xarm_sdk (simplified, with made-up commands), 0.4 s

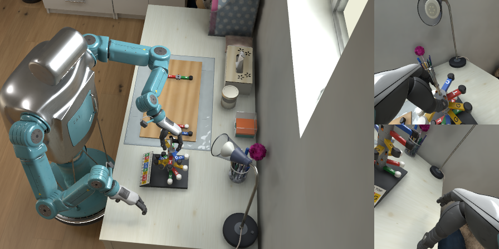R 492 -263 118, 0 0 -100, 100 0 0, 96, tips 15 -12 123, 21 106 124, 4 106 125. L 564 -7 207, 12 -41 -90, -96 -28 0, 23, tips 15 -21 124, 15 -73 126, 6 -44 72. Base. Camera 877 -816 1630, -17 54 -82, 94 34 3
right.set_servo_cartesian([491.9, -262.7, 118.0, 179.9, 0.0, 90.1])
right.set_gripper_position(850)
right.move_thumb(15.0, -12.0, 123.1)
right.move_index(21.2, 105.6, 124.3)
right.move_middle(4.0, 106.3, 125.3)
left.set_servo_cartesian([563.9, -6.5, 206.9, -179.9, -25.3, -73.8])
left.set_gripper_position(201)
left.move_thumb(15.1, -20.7, 124.3)
left.move_index(14.9, -73.1, 125.6)
left.move_middle(6.4, -43.7, 72.4)
base.move(0.0, 0.0, 0.0)

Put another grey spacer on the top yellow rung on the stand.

right.set_servo_cartesian([491.8, -262.6, 118.1, 179.9, 0.0, 90.1])
left.set_servo_cartesian([548.5, 52.2, 232.4, -179.8, -25.3, -74.1])
left.move_thumb(15.2, -20.5, 124.3)
left.move_middle(6.4, -43.7, 74.0)
base.move(-0.2, 0.2, 0.0)
